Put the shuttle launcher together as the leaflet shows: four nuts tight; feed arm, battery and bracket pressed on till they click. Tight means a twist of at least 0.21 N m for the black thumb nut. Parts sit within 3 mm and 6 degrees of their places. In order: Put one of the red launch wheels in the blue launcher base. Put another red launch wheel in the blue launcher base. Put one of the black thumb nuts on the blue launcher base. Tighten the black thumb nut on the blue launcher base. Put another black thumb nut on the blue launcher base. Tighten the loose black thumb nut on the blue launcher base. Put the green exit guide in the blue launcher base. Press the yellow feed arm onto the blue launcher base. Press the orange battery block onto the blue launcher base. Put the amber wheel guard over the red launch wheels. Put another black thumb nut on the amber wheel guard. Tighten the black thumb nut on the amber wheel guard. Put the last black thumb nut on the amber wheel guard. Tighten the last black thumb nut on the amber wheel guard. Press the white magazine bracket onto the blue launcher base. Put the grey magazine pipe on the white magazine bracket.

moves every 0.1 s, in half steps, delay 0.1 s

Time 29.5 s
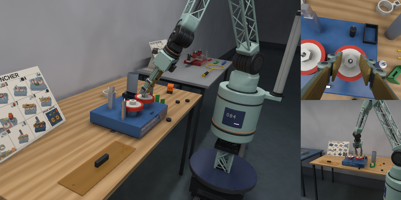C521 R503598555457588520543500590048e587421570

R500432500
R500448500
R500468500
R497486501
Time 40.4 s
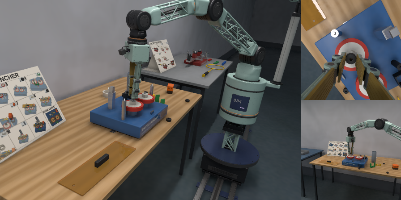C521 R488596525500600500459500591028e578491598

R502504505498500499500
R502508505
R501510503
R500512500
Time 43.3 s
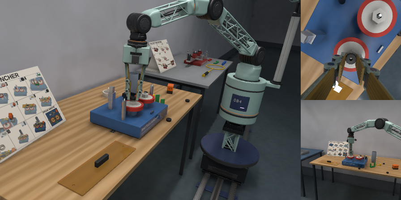C521 R488599525500600499600500491028e578490599

R503500504502584496500
R503500504501584498500
R504500504501584498500
R504500504501584498500
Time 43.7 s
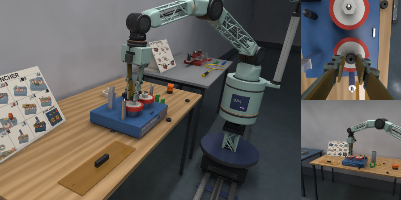C521 R487599525500600499576500435028e578490599

R504500504502586496500
R505500503502586496500
R505500503499584497500
R505500503501584498500
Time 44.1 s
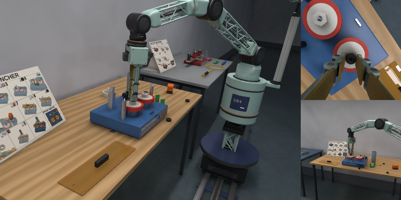C521 R487599525500600499532500405028e578491598

R505500503501584498500
R506500501500584496500
R504500500499584497500
R504500500501584498500
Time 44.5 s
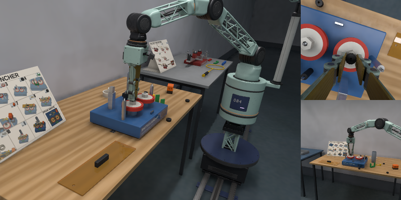C521 R487599526499600499464499407028e578490599

R504500500501586498500
R504500500499584497500
R504500500499584497500
R504500497501584498500
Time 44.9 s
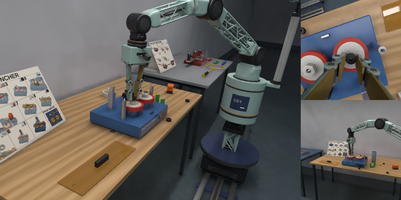C521 R488599526500600499417499445028e578490599

R504500497501584498500
R504500497499584497500
R503500499499584497500
R501500498499584497500
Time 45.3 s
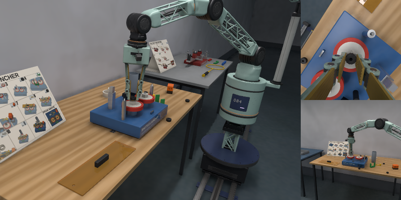C521 R488599526500600500400500503028e578490599

R501500498499586497500
R501500498498574499500
R501500498498542499500
R501500498498514499500
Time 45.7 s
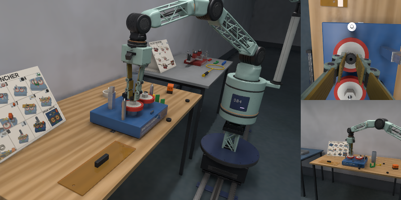C521 R488599526500600500419500558028e578491598

hold
hold
R501500498498494499510
R501500498498484499509
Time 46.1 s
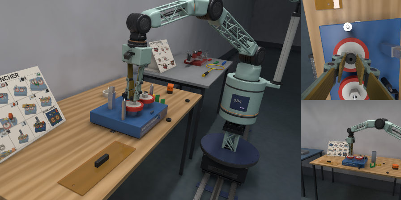C521 R488599526500600500422500563028e578490598

R501500498498458499500
R501500498498432499500
R499500502500418500500
R497500501500416500500
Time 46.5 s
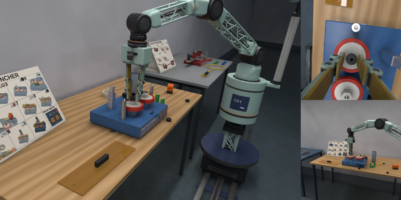C521 R488599526500600500408500539037e578490598

R500500500500416500500
R500500500498416499500
R500500500498416499500
R499500502500416500500
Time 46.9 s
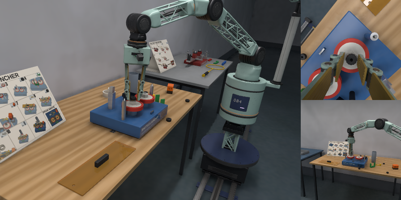C521 R488599526501600500402500478037e578491598

R500500500500416500500
R500498500499416502500
R500500500500418500500
R500500500500418500500
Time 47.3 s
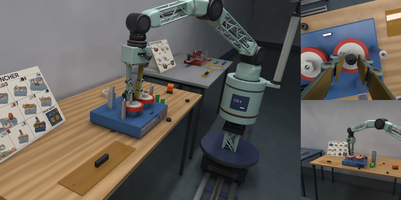C521 R488599526501600499433500425037e578491599

R500502500500416500500
R502500501500416500500
R500498500499418502500
R498500499500418500500
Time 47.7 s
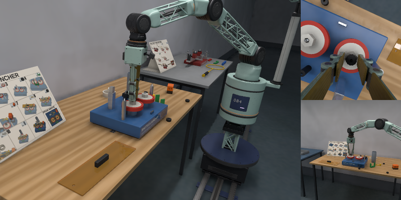C521 R488599526501600500489500401037e578491599

R500500500500416500500
R500502500500416500500
R502500501500416500500
R500498500500416500500
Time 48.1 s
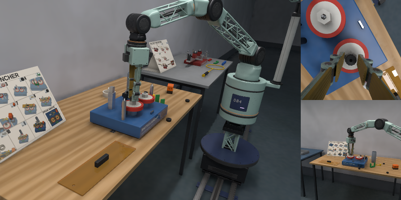C521 R488599526501600500548500412037e578491598

R500502500500418500500
R500500500499418502500
R500500500497416501500
R500498500500416500500
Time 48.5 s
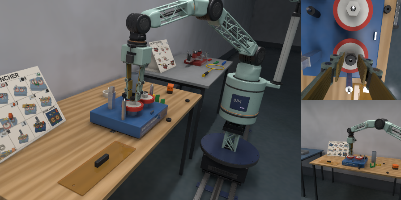C521 R488599526500600500590500455037e578491598

R498500499500416500500
R501502498500416500500
R500500500500418500500
R500500500500418500500
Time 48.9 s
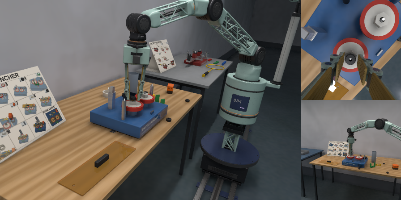C521 R488599526501600500599499516037e578491598

R500500500500416500500
R500500500500416500500
R500500500499416502500
R500500500497418501500
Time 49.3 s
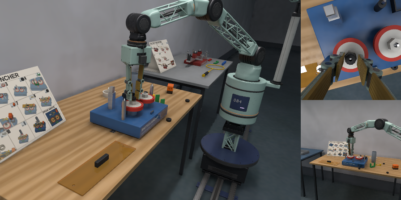C521 R488599526501600500571500570037e578491598

R502498501498416499500
R499500502500416500500
R500502500500418500500
R500500500500418500500
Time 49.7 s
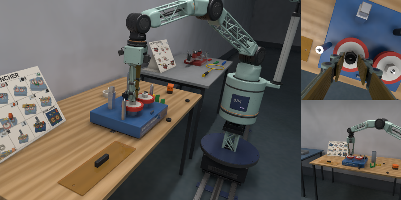C521 R488599526501600500518500598037e578491599

R498500499500416500500
R500500500499426502500
R500500500499458502500
R502498501500486500500
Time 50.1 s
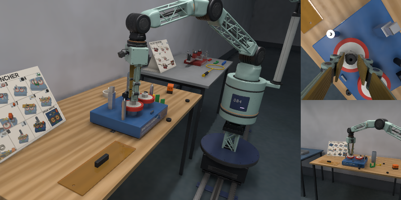C521 R488599526501600500460500592037e578491598

hold
hold
hold
hold
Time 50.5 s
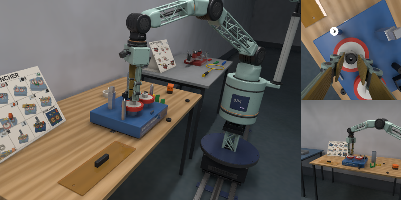C521 R488599526501600500455500589037e578491599

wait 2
R500500500500506500463
R500498500500516500500
R500500500500544500500
R500500500500570500500
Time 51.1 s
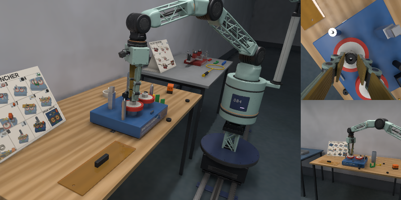C521 R488599526501600500462501593029e578491599

R499500502500582500500
R499500502500584500500
R499500502500584500500
R499500502501584498500
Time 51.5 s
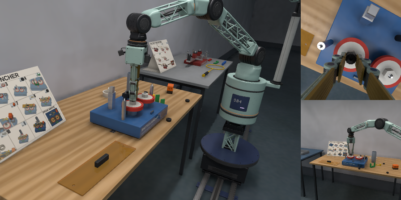C521 R488599526500600499513501599028e578490599

R501500503501584498500
R501500503501584498500
R500500504503584499500
R500500504503582499500
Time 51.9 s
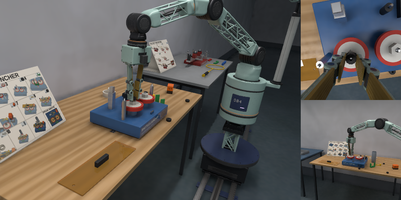C521 R488599525500600499574500568028e578490599

R500500504503582499500
R502500505501584498500
R502500505501584498500
R502500505501584498500
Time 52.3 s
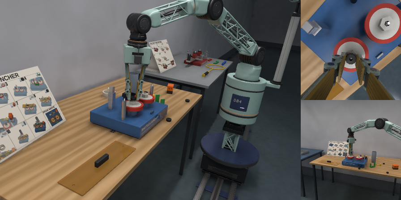C521 R488599525500600498599500513028e578490599

R502500505504584497500
R502500505502584496500
R504500506502584496500
R504500506501584498500
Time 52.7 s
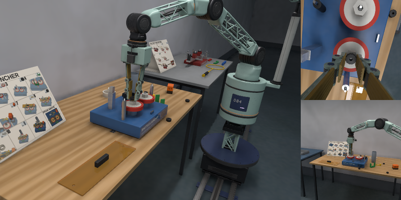C521 R488599525500600499588500453028e578490599

R504500504502584496500
R504500504502584496500
R504500504502584496500
R504500504501584498500
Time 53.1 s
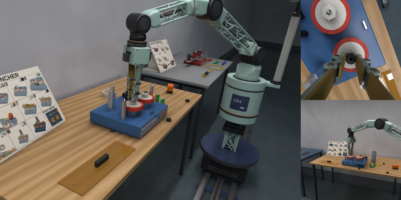C521 R487599525500600499545499411028e578490599

R504500504501584498500
R505500503501582498500
R505500503501582498500
R505500503501584498500
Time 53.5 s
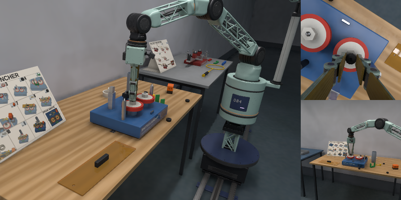C521 R487599526499600499486499401028e578490599

R505500503499584497500
R505500503499584497500
R504500502499584497500
R504500500501584498500
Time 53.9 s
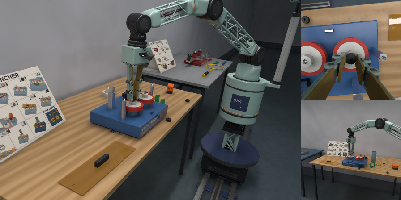C521 R487599526499600499431499428028e578490599

R504500500501582498500
R504500500499584497500
R504500500499584497500
R503500499499584497500
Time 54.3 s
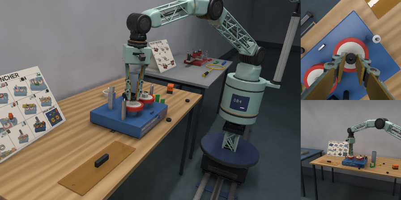C521 R488599526500600499402500481028e578490599

R503500499501584498500
R503500499499584497500
R503500499499582497500
R502500501499572497500
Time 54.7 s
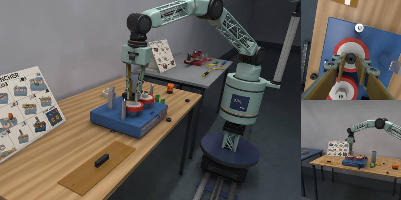C521 R488599526500600500406500534028e578490599

R500500500499542497500
R500500500499516497500
hold
hold
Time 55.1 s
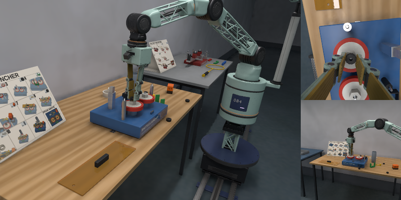C521 R488599526500600500423500564028e578491598

R500500500500494500510
R500500500500482500509
R500500500498456499500
R500500500498432499500
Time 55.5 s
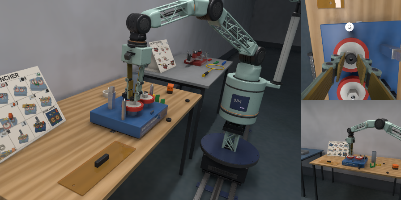C521 R488599526500600500420500560033e578491598

R500500500498418499500
R500500500500416500500
R500500500500416500500
R503500499499416502500
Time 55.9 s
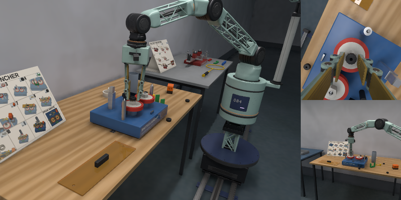C521 R488599526501600500400501501037e578491599

R500500500499416502500
R500498500500416500500
R500502500500416500500
R500502500500418500500
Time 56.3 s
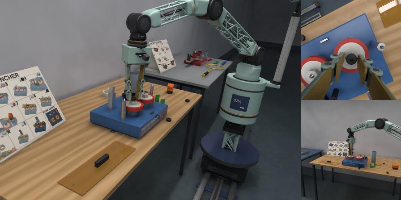C521 R488599526500600500414500449037e578490599

R500498500500418500500
R500500500500416500500
R500502500500416500500
R500498500500416500500
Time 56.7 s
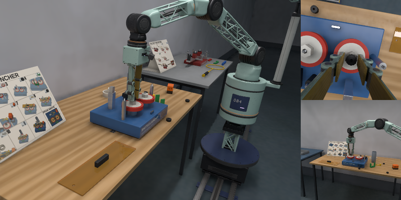C521 R488599526500600500466500406037e578491599

R500500500500416500500
R500500500500416500500
R500500500500418500500
R500500500500418500500
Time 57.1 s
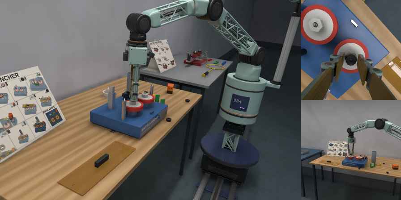C521 R488599526500600500527500404037e578491598

R500500500498416499500
R500500500498416499500
R499500502499416502500
R500500500499416502500
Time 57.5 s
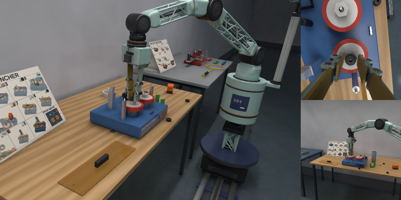C521 R488599526501600500577499436037e578491599

R500498500500416500500
R500502500500416500500
R500500500500416500500
R500498500499418502500
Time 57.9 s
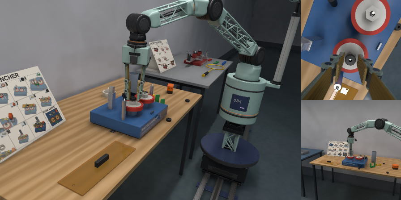C521 R488599526501600500600499493037e578491599

R500502500500418500500
R500500500500416500500
R498500499500416500500
R500500500500418500500
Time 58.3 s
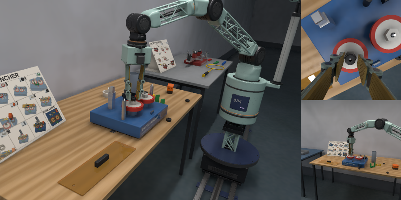C521 R488599526501600500585499552037e578491599

R500500500499418502500
R500500500499416502500
R502498501500416500500
R500500500500416500500
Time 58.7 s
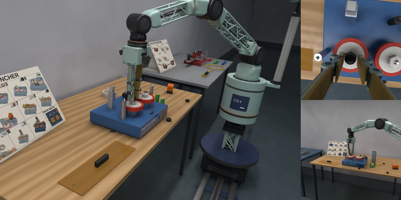C521 R488599526500600500547500588037e578490599

R500502500498418499500
R500500500498418499500
R500500500500416500500
R500500500500426500500
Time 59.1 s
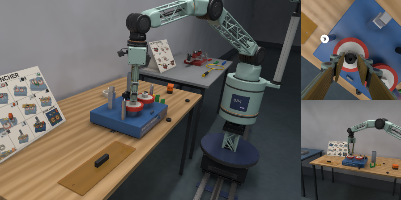C521 R488599526501600499480501598037e578490599

R500500500500458500500
R499500502500486500500
hold
hold
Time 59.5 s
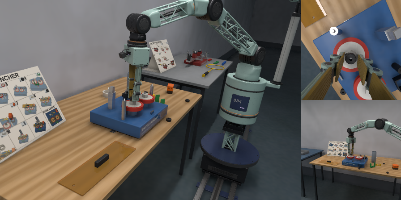C521 R488599526501600500454501589037e578491599

R500498500500508500463
R500500500500518500500
R500500500500544500500
R500500500500568500500
